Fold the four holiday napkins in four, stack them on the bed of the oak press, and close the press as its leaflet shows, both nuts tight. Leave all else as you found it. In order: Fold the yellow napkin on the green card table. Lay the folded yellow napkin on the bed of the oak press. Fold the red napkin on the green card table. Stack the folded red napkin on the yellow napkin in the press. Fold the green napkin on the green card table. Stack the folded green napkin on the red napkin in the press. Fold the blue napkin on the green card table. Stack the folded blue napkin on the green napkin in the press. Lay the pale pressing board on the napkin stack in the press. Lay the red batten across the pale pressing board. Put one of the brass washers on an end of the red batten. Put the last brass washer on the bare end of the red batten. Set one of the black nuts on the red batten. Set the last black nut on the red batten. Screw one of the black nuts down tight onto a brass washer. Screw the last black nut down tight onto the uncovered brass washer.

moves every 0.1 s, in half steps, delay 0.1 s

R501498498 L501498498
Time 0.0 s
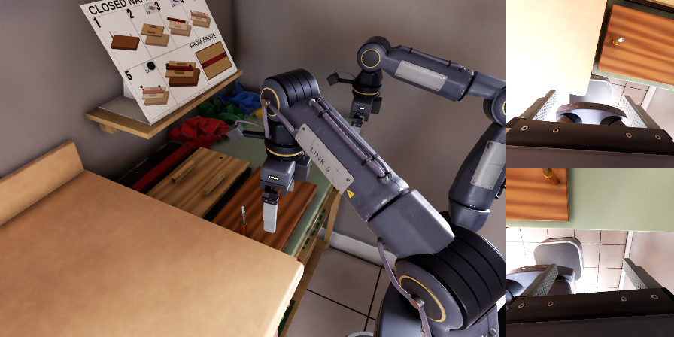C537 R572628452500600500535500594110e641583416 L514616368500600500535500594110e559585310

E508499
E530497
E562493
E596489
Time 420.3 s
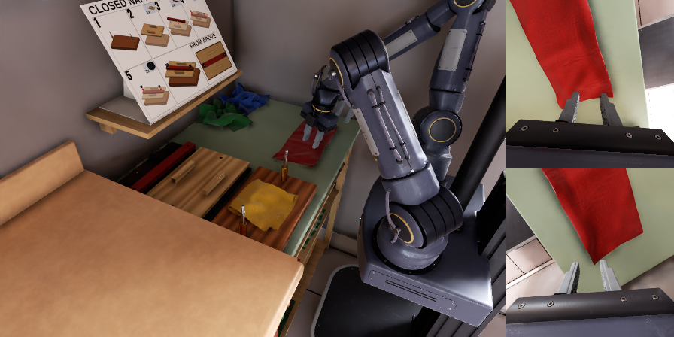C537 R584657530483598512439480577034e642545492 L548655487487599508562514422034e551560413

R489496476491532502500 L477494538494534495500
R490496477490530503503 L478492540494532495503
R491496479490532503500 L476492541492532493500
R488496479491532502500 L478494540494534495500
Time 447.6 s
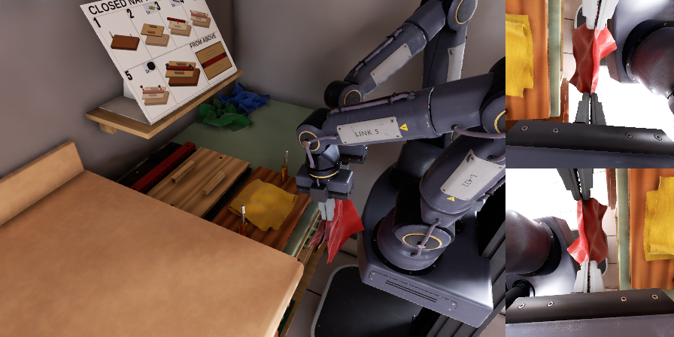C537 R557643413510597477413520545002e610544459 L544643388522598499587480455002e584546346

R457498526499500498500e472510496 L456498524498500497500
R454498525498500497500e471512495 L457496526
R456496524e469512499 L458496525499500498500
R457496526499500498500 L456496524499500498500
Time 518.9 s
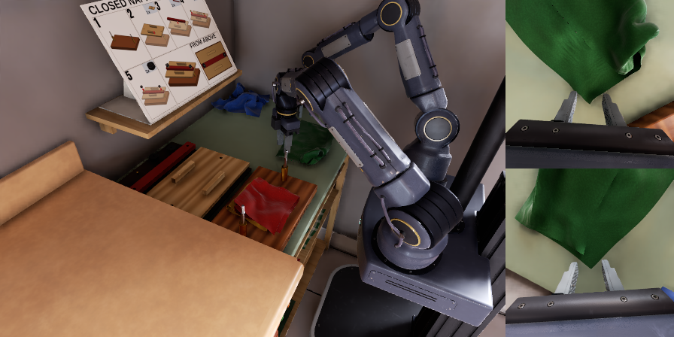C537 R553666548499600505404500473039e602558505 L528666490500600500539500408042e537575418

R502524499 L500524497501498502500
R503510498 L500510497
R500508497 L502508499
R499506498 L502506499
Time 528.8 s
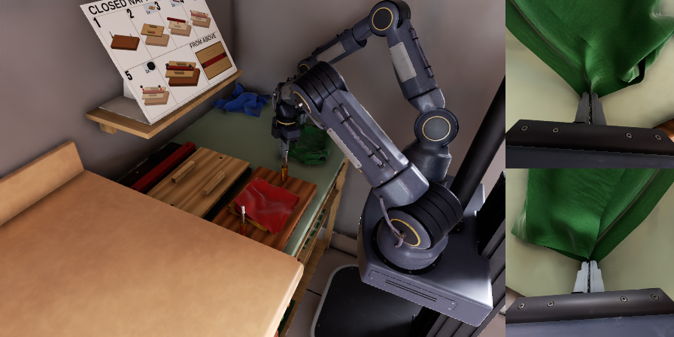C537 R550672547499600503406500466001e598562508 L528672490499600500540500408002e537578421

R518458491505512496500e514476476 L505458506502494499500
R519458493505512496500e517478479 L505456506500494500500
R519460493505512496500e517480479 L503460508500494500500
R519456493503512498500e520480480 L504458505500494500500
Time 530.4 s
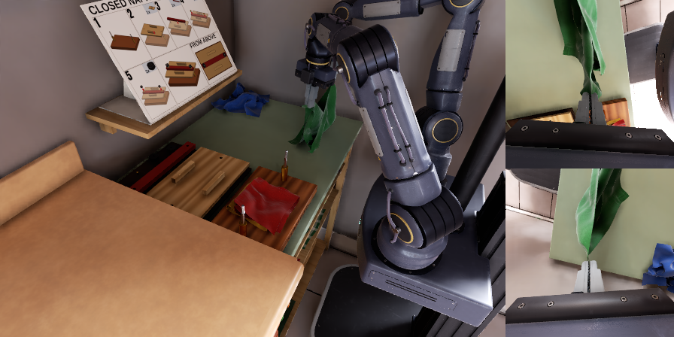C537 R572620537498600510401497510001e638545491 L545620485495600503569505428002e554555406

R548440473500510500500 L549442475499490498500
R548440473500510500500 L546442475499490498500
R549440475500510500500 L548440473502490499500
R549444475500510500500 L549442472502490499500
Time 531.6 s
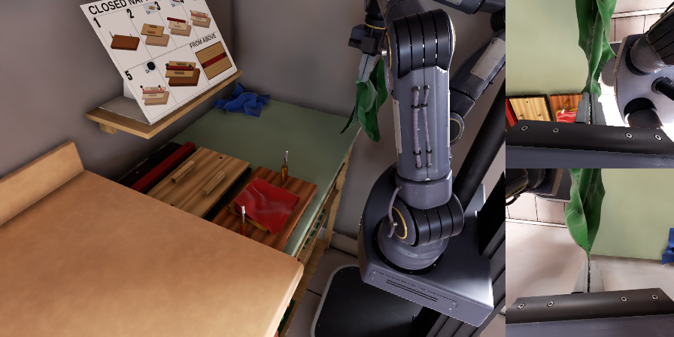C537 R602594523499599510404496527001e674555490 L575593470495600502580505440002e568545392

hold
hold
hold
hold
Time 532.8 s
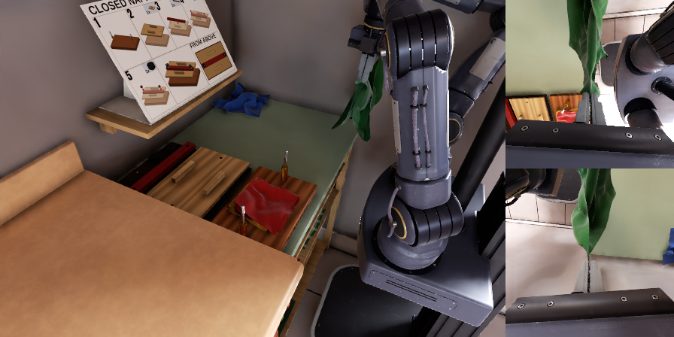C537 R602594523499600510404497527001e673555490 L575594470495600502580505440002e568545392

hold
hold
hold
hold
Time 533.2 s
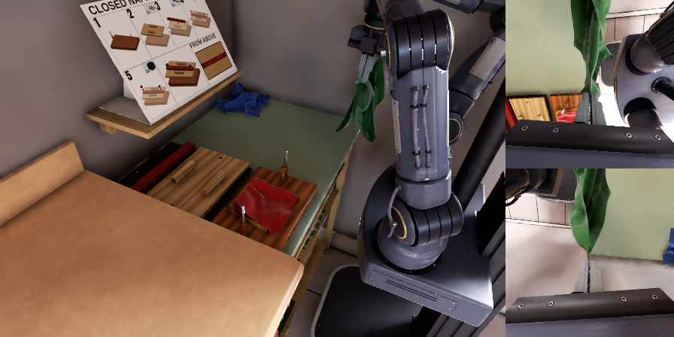C537 R602594523499600510404497527001e673555490 L575594470495600502580505440002e568545392

hold
hold
hold
hold
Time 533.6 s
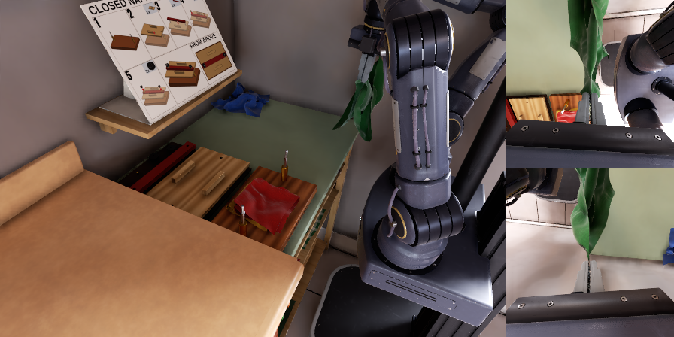C537 R602594523499600510404497527001e673555490 L575594470495600502580505440002e568545392

hold
hold
hold
hold
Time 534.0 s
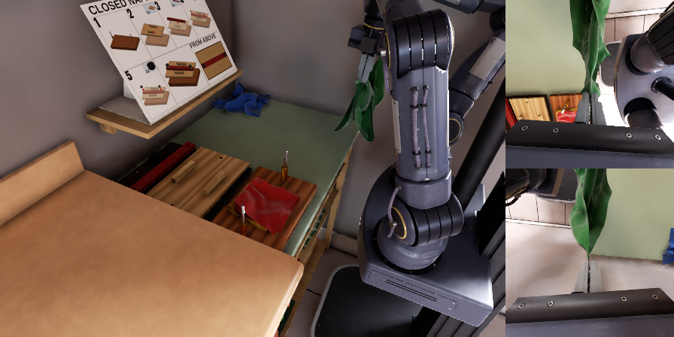C537 R602594523499600510404497527001e673555490 L575594470495600502580505440002e568545392

hold
hold
hold
hold
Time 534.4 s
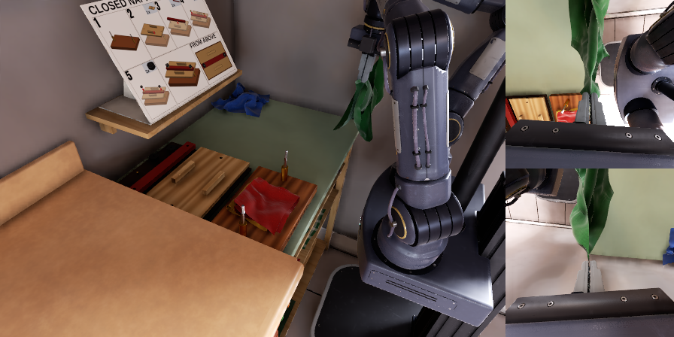C537 R602594523499600510404497527001e673555490 L575594470495600502580505440002e568545392

R508512491500504500500 L499514476500496497500
R516528488499508498500 L498528451499492496500
R522534486498510497500 L496534440499490496500
R520534487498510497500 L498532441498490497500
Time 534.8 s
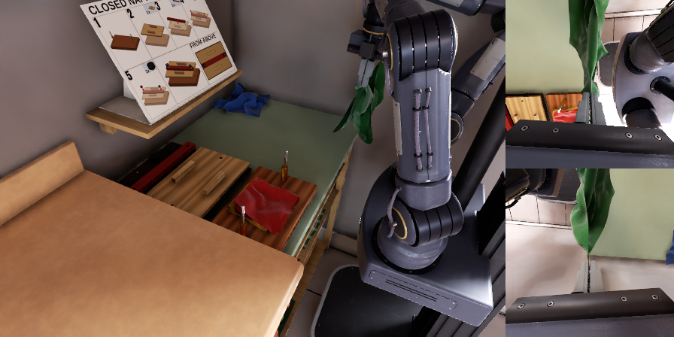C537 R604597522500600509405497530001e675556490 L575597466497600502582504442002e567544387

R520534487498510497500 L497534444498492497500
R520536490499508496500 L497536444498492497500
R514544495500508497500 L498544461499492496500
R510556503499506498500 L497556480499492496500
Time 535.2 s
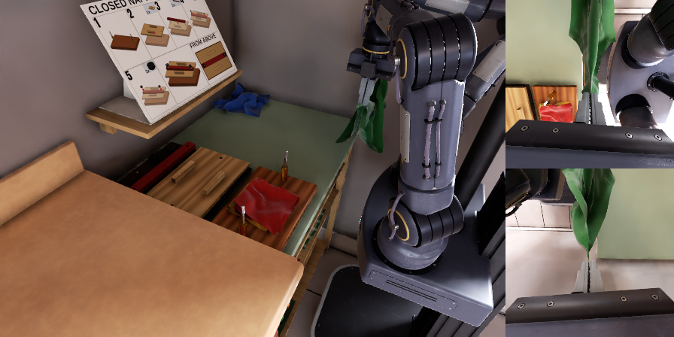C537 R608604520503600508407500536001e678557489 L574604454499600500585501448002e568543376

R508562507498506497500 L496564488498494497500
R508562507498506497500 L497564490498496497500
R508564507500506497500 L497564487498494497500
R508562507500506497500 L497562487499494496500
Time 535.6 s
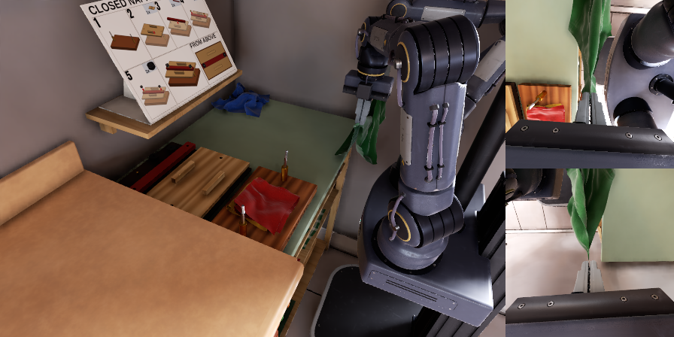C537 R610617521506600506409503540001e678557487 L573617451502600499587498451002e567543375

R506562505499506498500 L499562488500496497500
R503560508499504498500 L494562489499496498500
R487548513 L480550500499496498500
R468540517 L464540513
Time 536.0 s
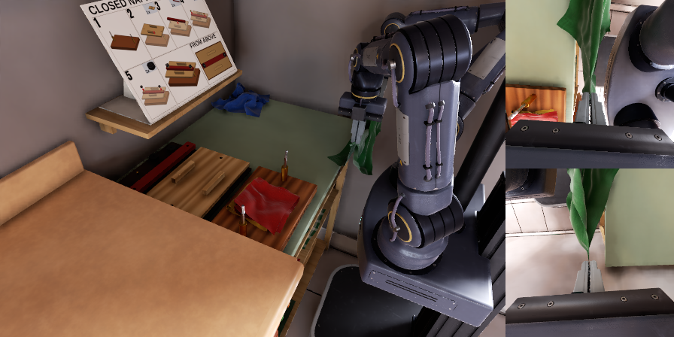C537 R611631523508600505410505544001e675554487 L572631449504600498589496455002e565544377

R457534520 L456534519
R457532520 L456534519
R457532520 L458534517
R459534522 L456534519
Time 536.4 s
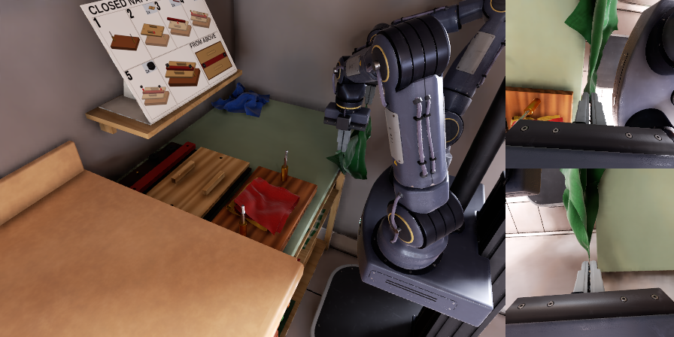C537 R603639527508600505410505544001e661549489 L564639452505600498589495456002e561546383

R459534522 L455534520
R456532521 L455532520
R448526525 L449526522
R441518528 L442520527
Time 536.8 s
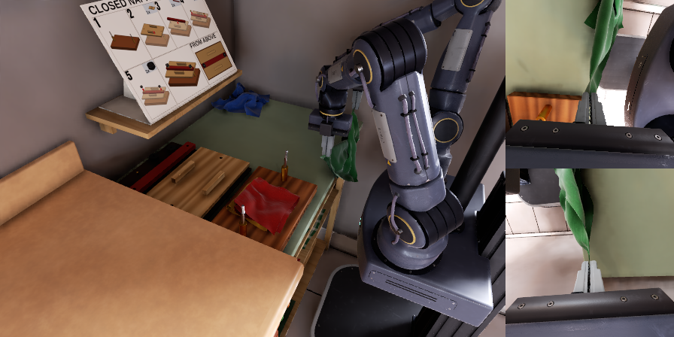C537 R594647532508600505410505544001e643545491 L555646457505600498589495456002e556549390

R438514528 L439516529
R438514528 L439514529
R436514529 L436514529
R436514529 L436514529
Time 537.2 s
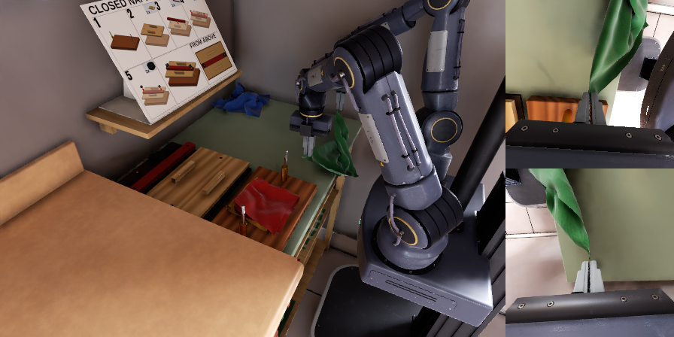C537 R581651538508600505410505544001e624546493 L542650463505600498589495456002e549554397

R436514529e423524512 L436514529
R439514529 L438514531
R438514531 L438516531
R439516529 L439516529
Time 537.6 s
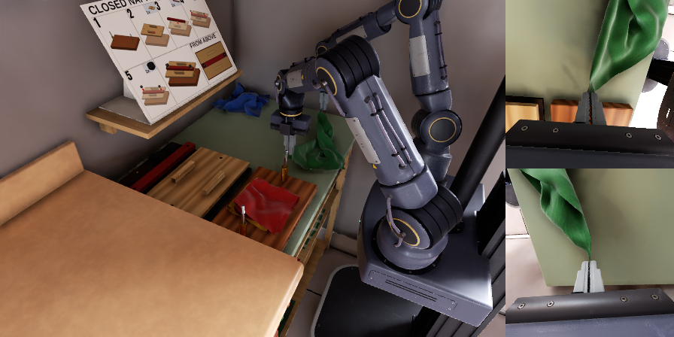C537 R567654545508600505410505544001e608551496 L528654470505600498589495455002e543560403

R447520523 L448520525
R455524520 L453526521
R459528519 L459528519
R459526519 L461526518
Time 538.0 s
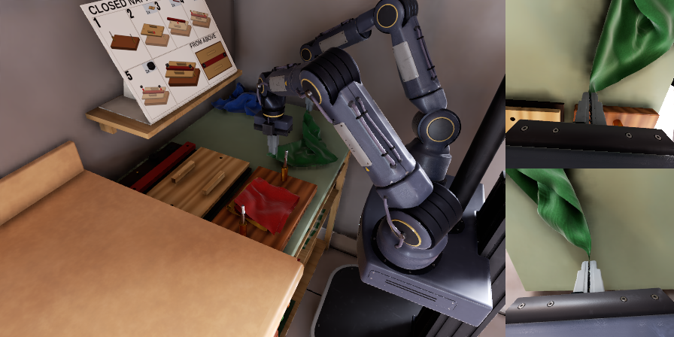C537 R556659551508600505410505544001e597558500 L517659476505600498589495455002e538568409

R459526519 L459526519
R459528519 L458528517
R458528517 L459528519
R462524517 L461526518
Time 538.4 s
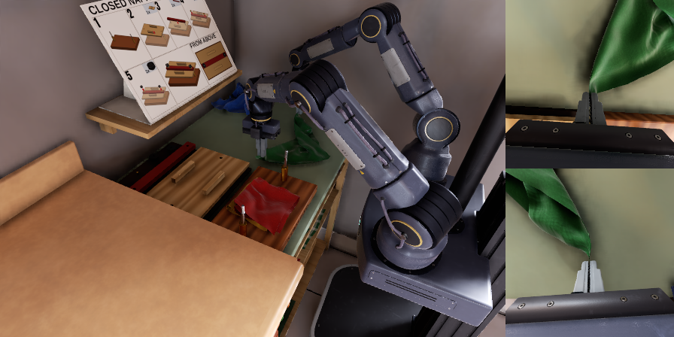C537 R547665555508600505410505544001e589565504 L508665480505600498589495456002e534576415

R476514511 L476516511
hold
L503498498
R502498496
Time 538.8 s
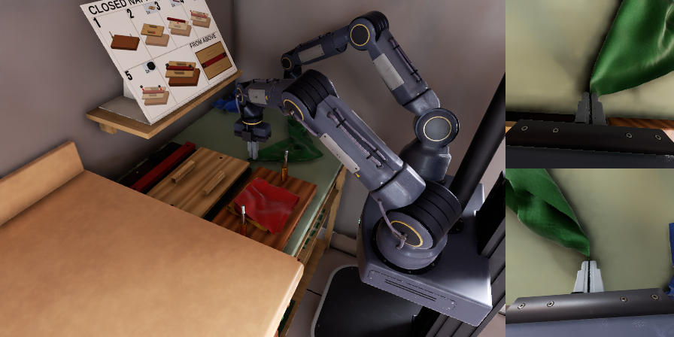C537 R541669558508600505410505544001e585570506 L502669483505600498589495456002e532581418

hold
hold
hold
R502500499500500500513
R502504499500500500524
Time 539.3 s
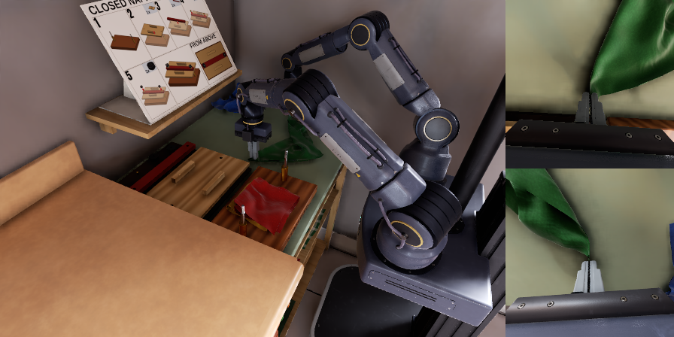C537 R541669558508600505410505544001e585570506 L502668483504600498589495456002e532581418

hold
R502500499500500500532
hold
R503494500
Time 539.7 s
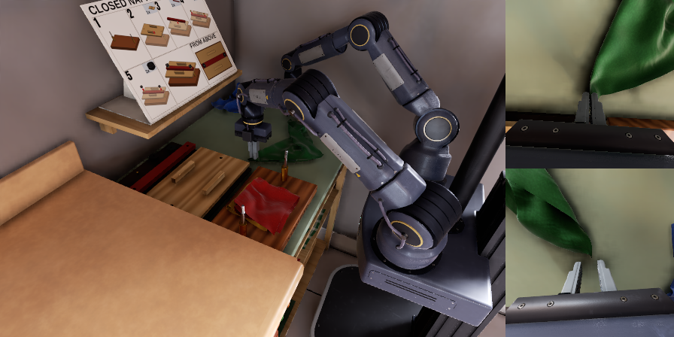C537 R541670558508600505410505544033e584571507 L502668483504600498589495456002e532581418

R504474499
R506452498
R506440495e512478483
R508442497
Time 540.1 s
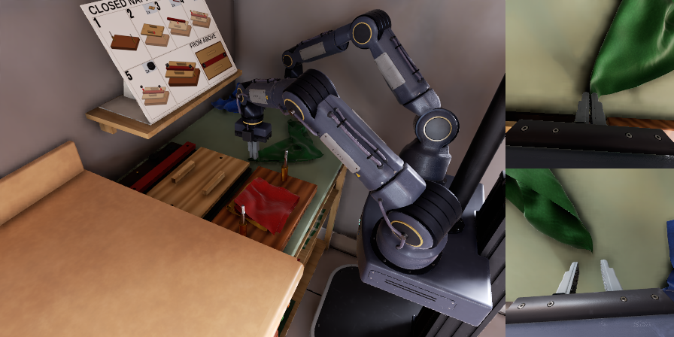C537 R542665558508600505410505544036e586569506 L502668483504600498589495456002e532581418

R505464496
hold
hold
hold
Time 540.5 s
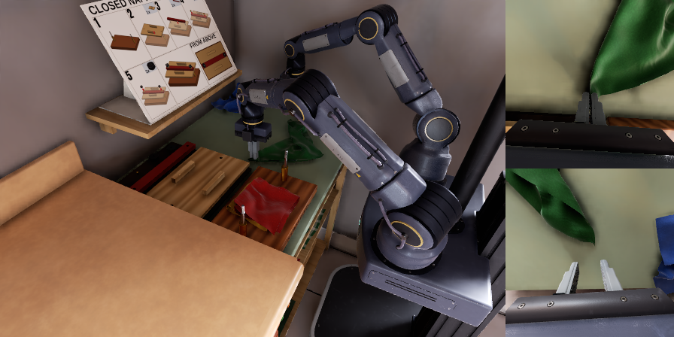C537 R543657558508600505410505544036e588565504 L502668483504600498589495456002e532581418

R509494475502514503500
R515490453502530506503
R517484444501536507500
R517486444501538507500
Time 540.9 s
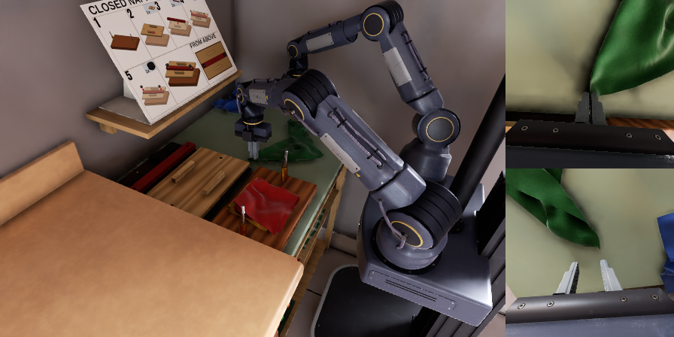C537 R545656552506600505417502555036e590562501 L502668483504600498589495456002e532581418

R518486445501538507500
R517486444501536507504
R518486445501536507500
R518488445502536509500
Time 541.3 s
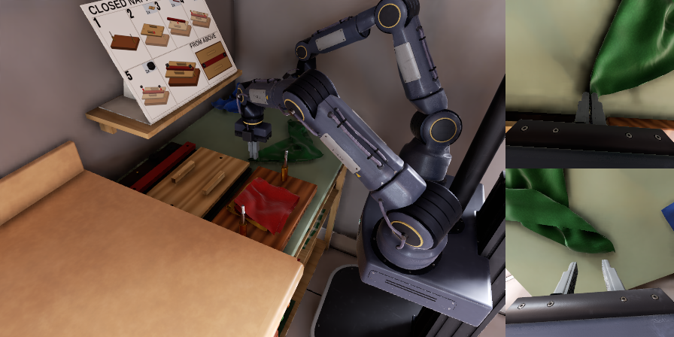C537 R548654541501600504435498576041e597555494 L502668483504600498589495456002e532581418

R518488445501536507500
R518488445501536507500
R512492447499536506500
R508498448498538504500e510488467
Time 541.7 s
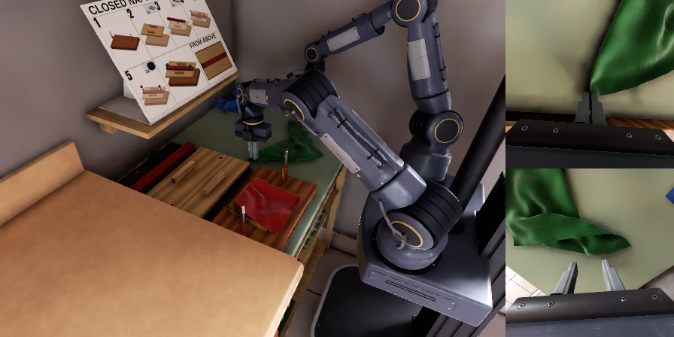C537 R552651530497600505457494590041e604549487 L502668483504600498589495456002e532581418

R505502451498536504500e504492469
R506502449496536505500e505490471
R506502449496536505500e508490474
R506502449498536504500e506492472
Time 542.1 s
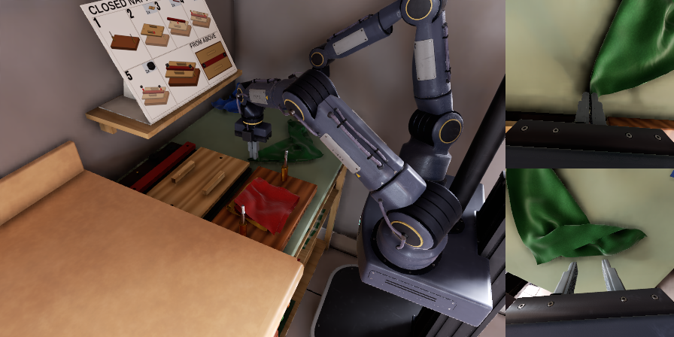C537 R553652519495600505483495598041e607546480 L502668483504600498589495455002e532581418

R506502449498536504500e508494471
R506502449496536505500
R506504449496536505500
R505504451498536504500
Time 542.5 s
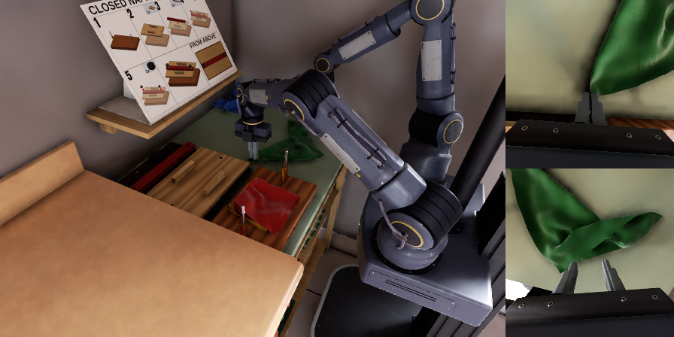C537 R554653509492600504510496599041e609545474 L502669482504600498589495456002e532581418

R505502451497536502500
R506502452497534502500
R505500471500520503500
hold
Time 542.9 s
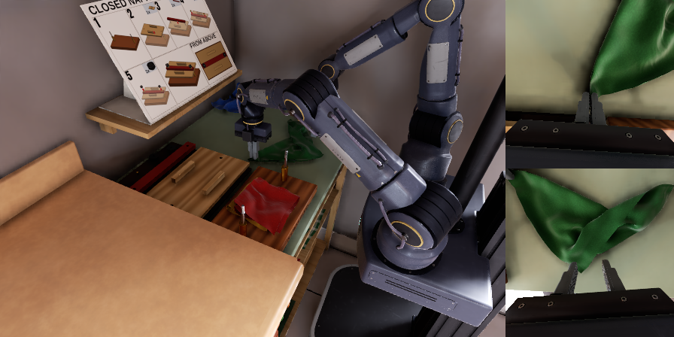C537 R555654499491599505534498594041e611544467 L502668482504600498589495456002e532581418

hold
hold
hold
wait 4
R503518490498498497500
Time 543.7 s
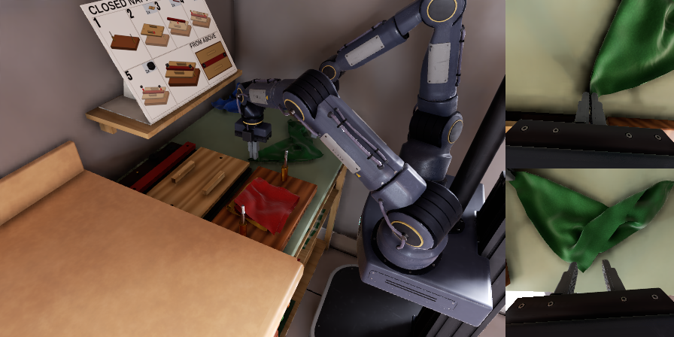C537 R555654499491599505535498594041e611543467 L502668482504600498589495456002e532581418

R504538482496496495500
R504546479496496495500
R504544476496496495497
R503544478496494495500
